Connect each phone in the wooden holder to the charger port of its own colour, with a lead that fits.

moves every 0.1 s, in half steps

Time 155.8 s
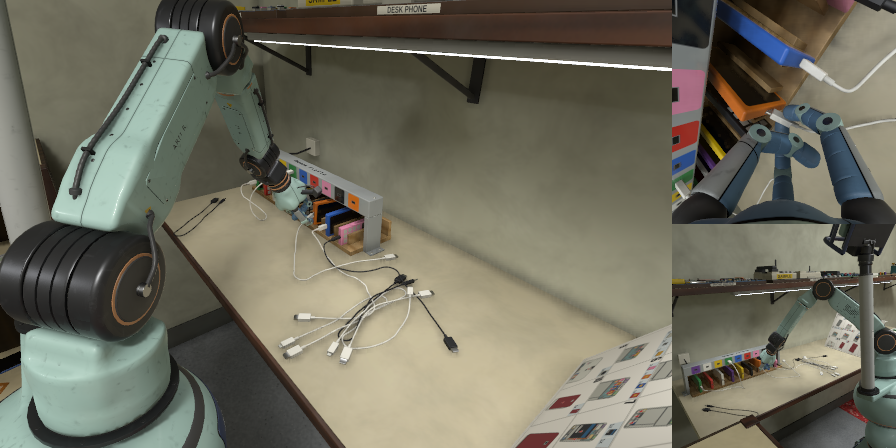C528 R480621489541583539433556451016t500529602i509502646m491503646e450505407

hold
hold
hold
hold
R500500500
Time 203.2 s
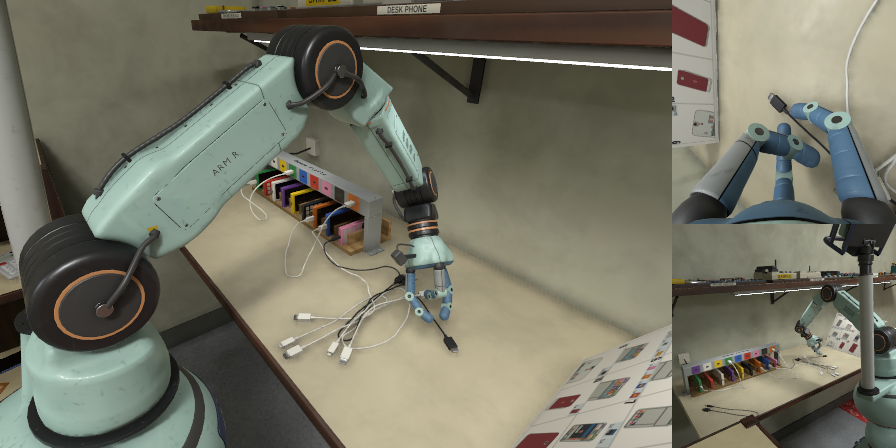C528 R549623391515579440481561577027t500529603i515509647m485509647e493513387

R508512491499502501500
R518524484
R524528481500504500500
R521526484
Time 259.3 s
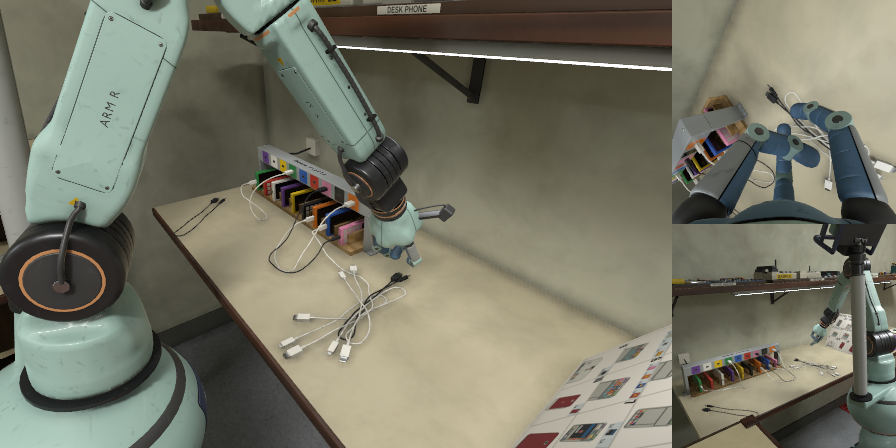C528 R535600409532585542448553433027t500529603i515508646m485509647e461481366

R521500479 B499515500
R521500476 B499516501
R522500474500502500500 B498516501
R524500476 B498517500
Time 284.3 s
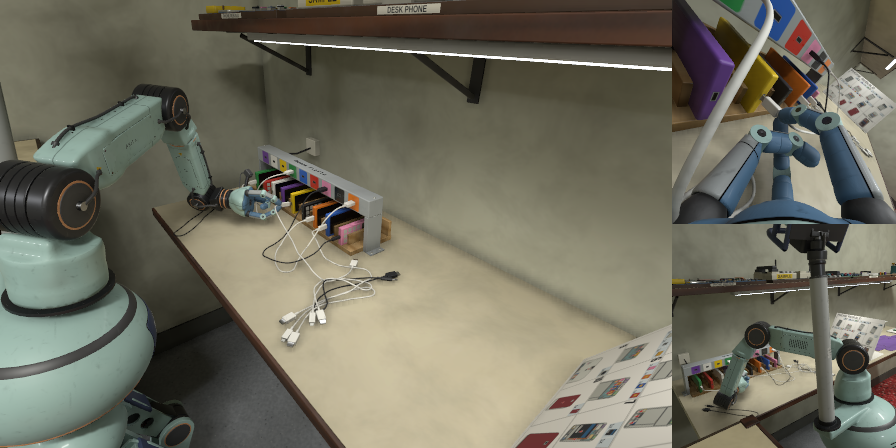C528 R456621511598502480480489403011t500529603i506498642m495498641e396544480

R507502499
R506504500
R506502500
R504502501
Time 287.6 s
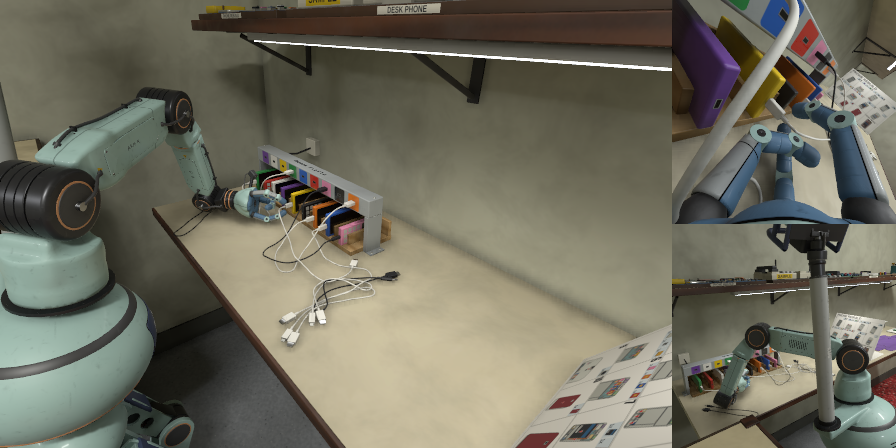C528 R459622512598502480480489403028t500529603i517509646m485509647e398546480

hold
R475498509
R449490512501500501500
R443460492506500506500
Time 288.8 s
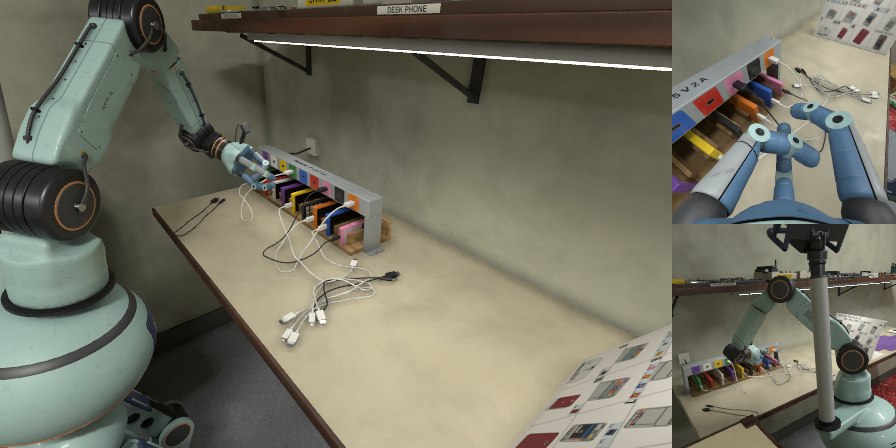C528 R459589485585538463448545427026t500529603i515508646m485508647e400500456

R546462422547542504500
R543472422544542504500
R542478423542544502500
R541486420541546498500
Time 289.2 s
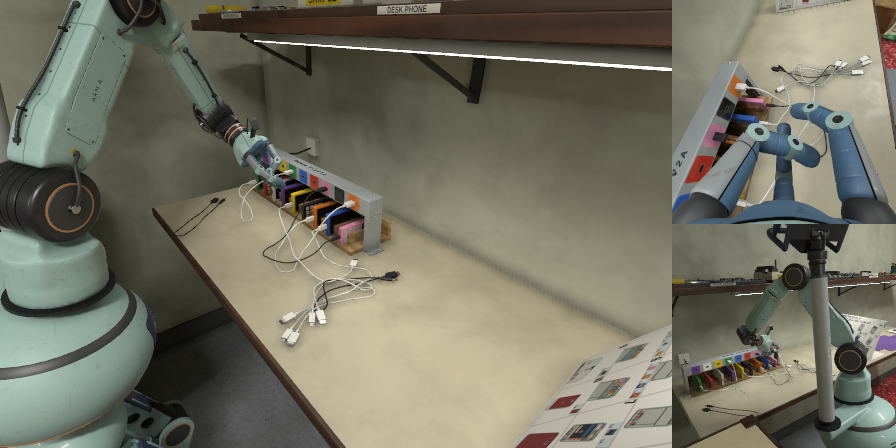C528 R466584470572552455431560460026t500529603i515508646m485508647e406489441

R544492417540550497500
R541500417537550497500
R539506420535550495500
R536512420534552494500
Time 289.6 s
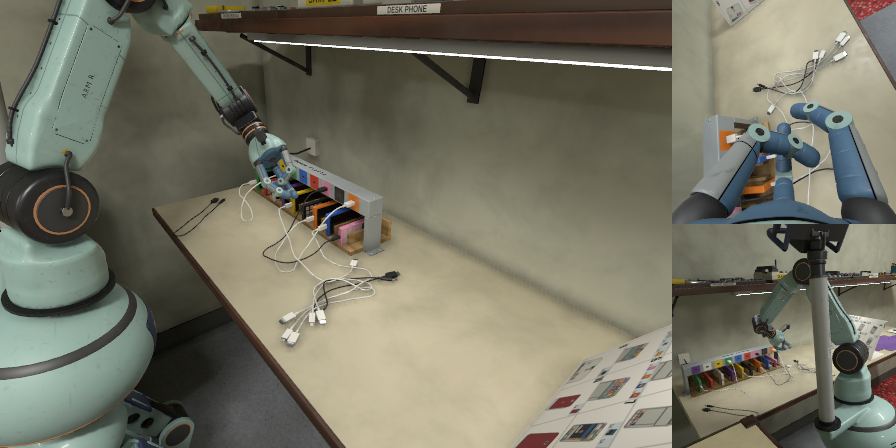C528 R475585452556564448427568505026t500529603i515508646m485508647e411484430

R534518419531554494500
R533526420528556494500
R530532423527556493500
R527540423524556493500
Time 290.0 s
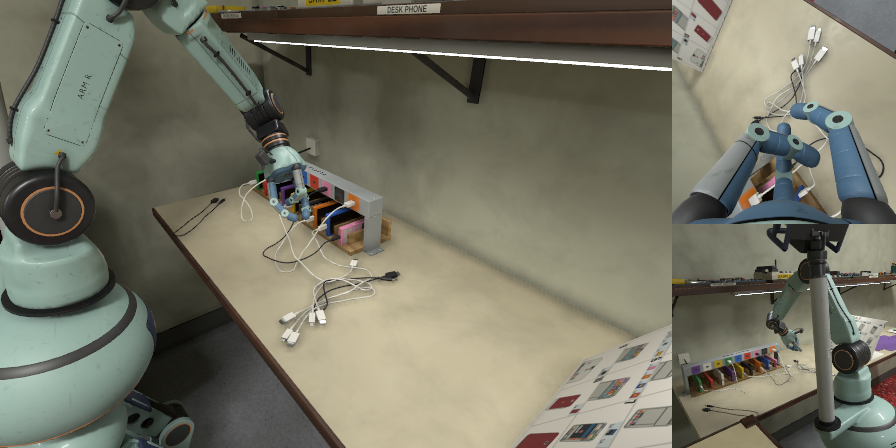C528 R481590435537574444442565549026t500529603i515508646m485508647e417483423

R523548425521556493500
R520558428520558491500
R516566432518558493500
R512572439516556496500
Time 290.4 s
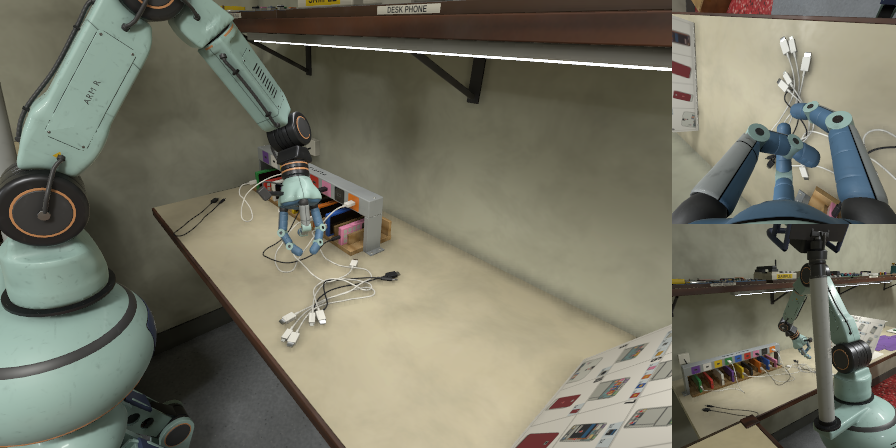C528 R485605417514582445478557579026t500529603i515508646m485508647e427487421

R506574448513550496500
R502566460510542496500
R501552473506530497500
R501544482501516501500
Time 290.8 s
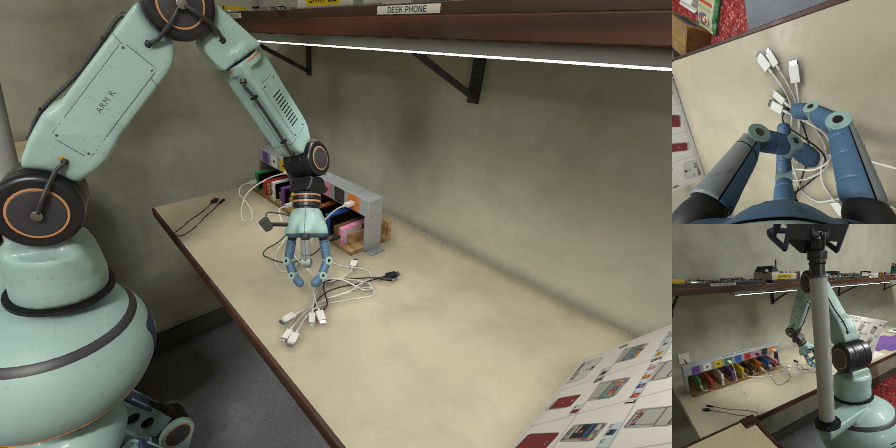C528 R485618409501585447502553585026t500529603i515508646m485508647e438494420

R501538487500506503500
R501522493499502501500
R500508497499500501500
hold
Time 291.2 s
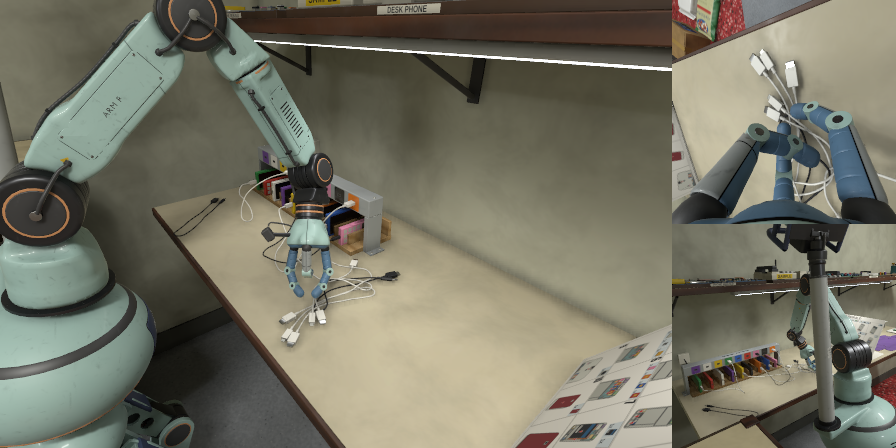C528 R485623408498585447503553585026t500529603i515508646m485508647e442498420

hold
hold
R503504486
R505508469500498500500
R507510462
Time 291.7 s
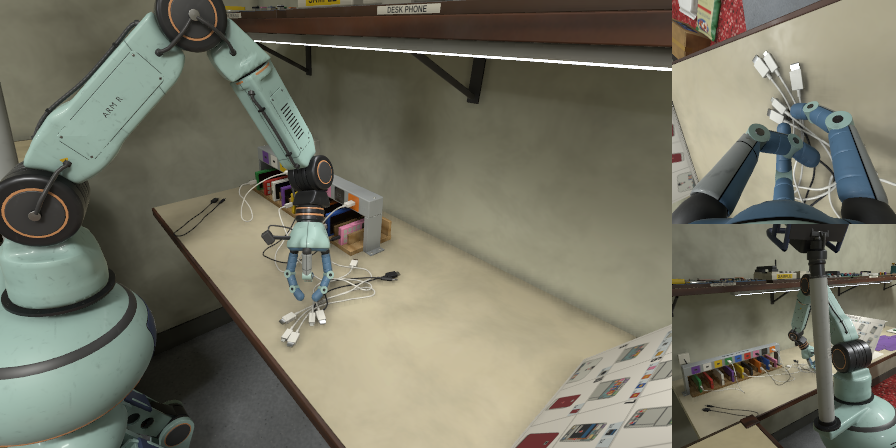C528 R486623405499585447502553585026t500529603i515508646m485508647e443498419

R508508463500498500500
R508508463500496500500
R507510462500496500500
R505510463
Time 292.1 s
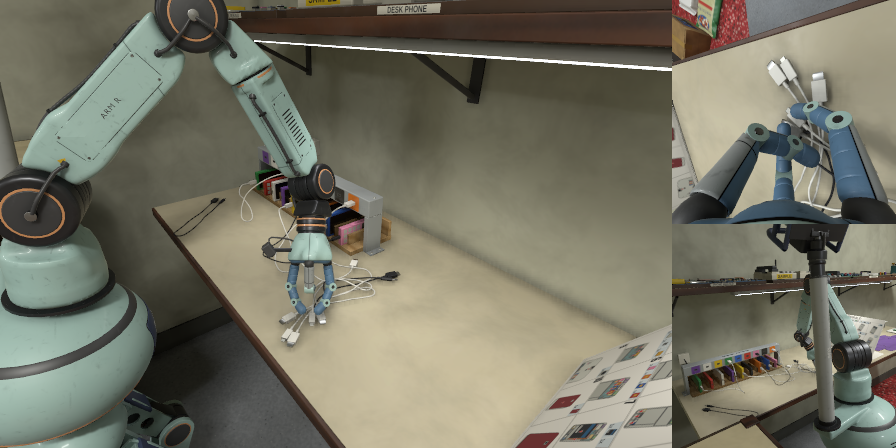C528 R487625398500585447500553585026t500529603i515508646m485508647e445498415

R505510466500498500500
R504514479
R501520493
R500520503
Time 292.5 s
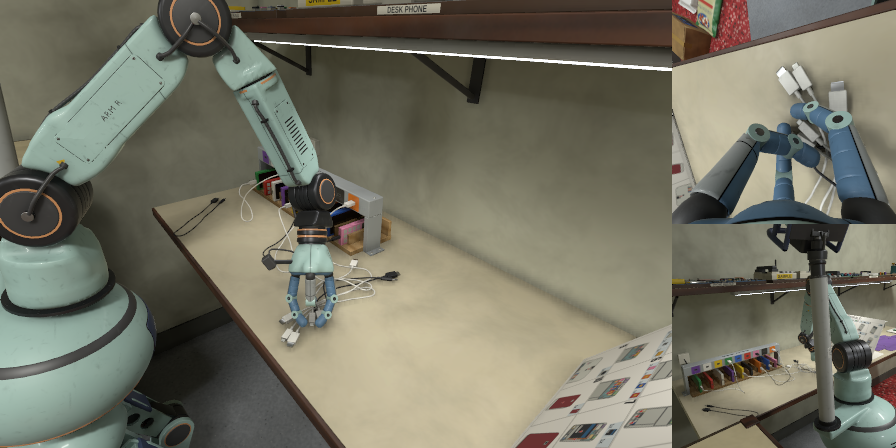C528 R488629392500585447499553585026t500529603i515508646m485508647e447500414

R500514506
R499506513
R500504520m500502500
R500502523i499503501m499505500
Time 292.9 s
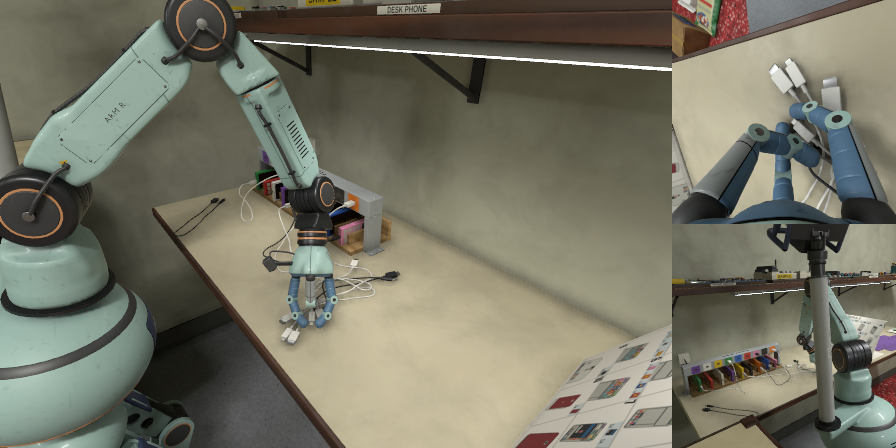C528 R488630394500585447499553585025t500529603i515507646m486506646e448501415

R500502523i500504502m498507500
R500502517i500506503m497509501
R500502511i502508503m497509502
Ri503510503m496508504
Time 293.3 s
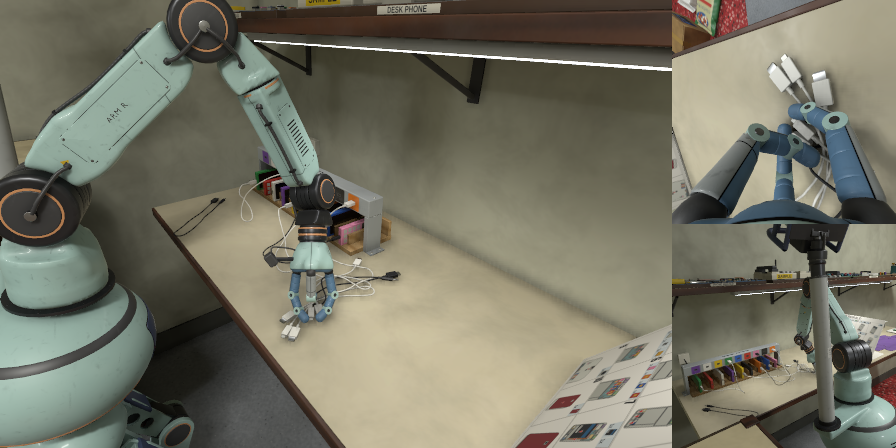C528 R488630398500585447499553585025t500529603i513507647m485509645e447502417

hold
hold
hold
hold
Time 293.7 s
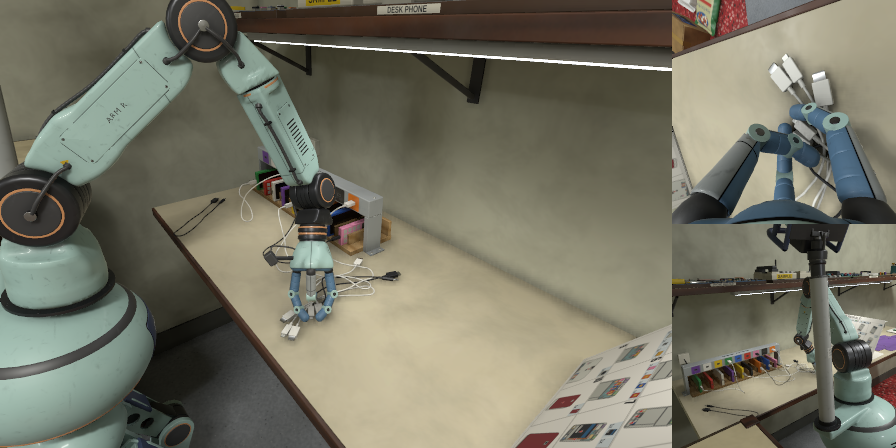C528 R488630398500585447499553585025t500529603i513508647m486510646e447501417

hold
hold
hold
hold
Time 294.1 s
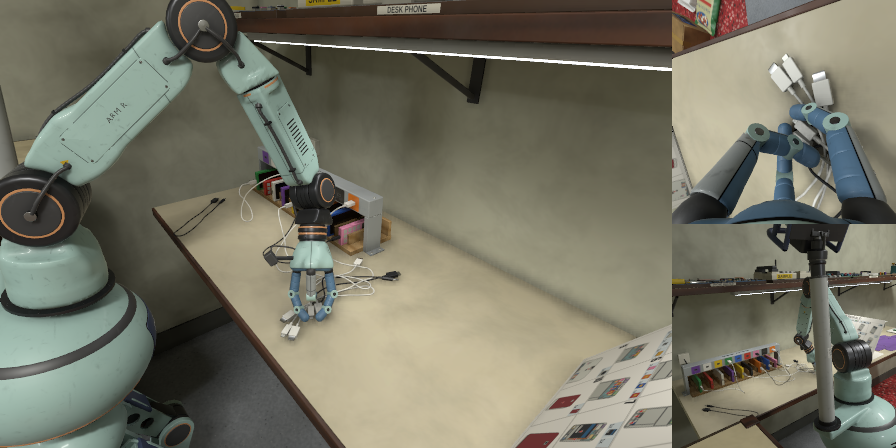C528 R488630398500585447499553585025t500529603i513508647m486510646e447501417

Ri487491496m514490496
Ri486490495
Ri488492496m512491497
Ri493496497m507496498
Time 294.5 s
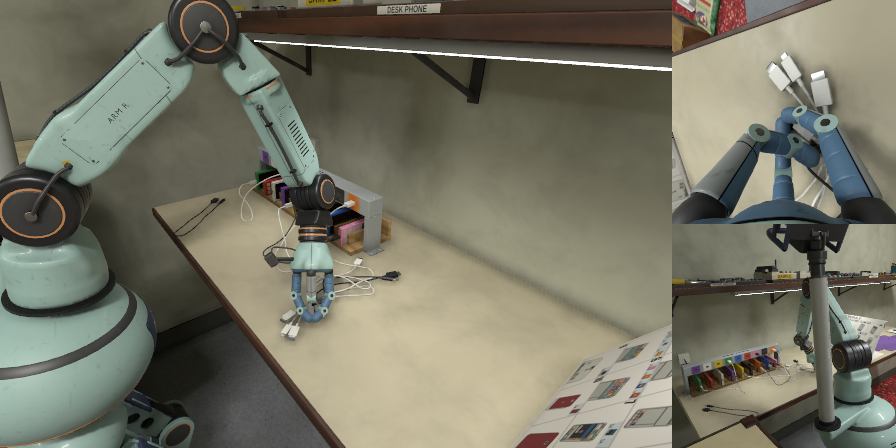C528 R488631398500585447499553585011t500529603i506501645m494501645e447502417

hold
hold
hold
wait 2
R500484500
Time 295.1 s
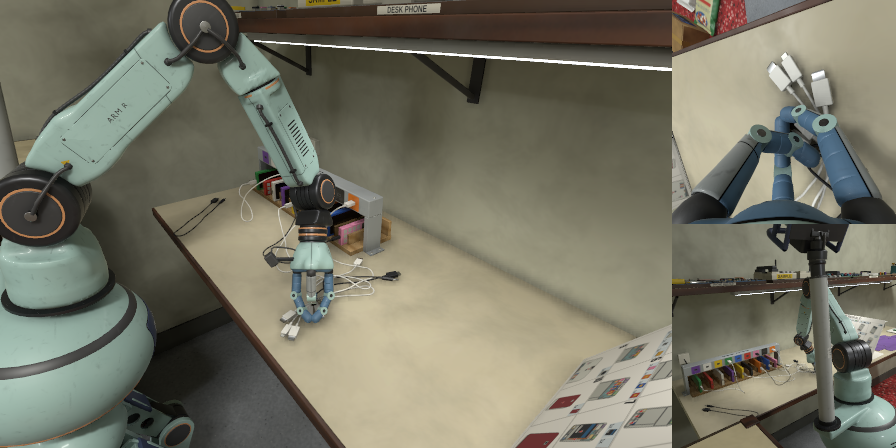C528 R488631398500585447499553585011t500529603i506500646m494501646e447502417

R500470503
R493466518
R489472537
R488482550
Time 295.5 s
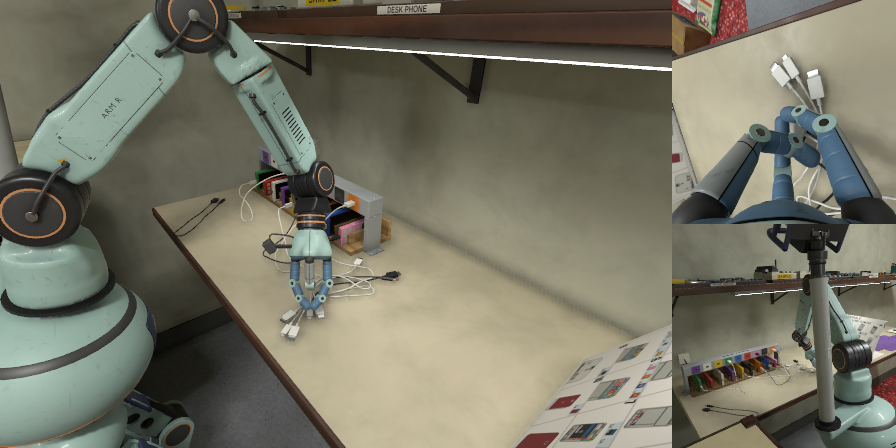C528 R487624402500585447499553585011t500529603i506500646m494501646e443498418

R488492550
R491498535
R495500520
R499500510
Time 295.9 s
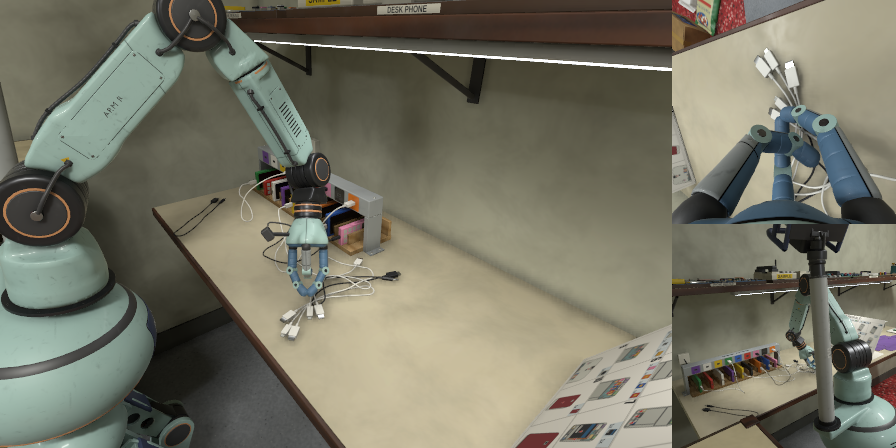C528 R485623410500585447499553585011t500529603i506500646m494501646e441498421

hold
R499500501
hold
R500500500
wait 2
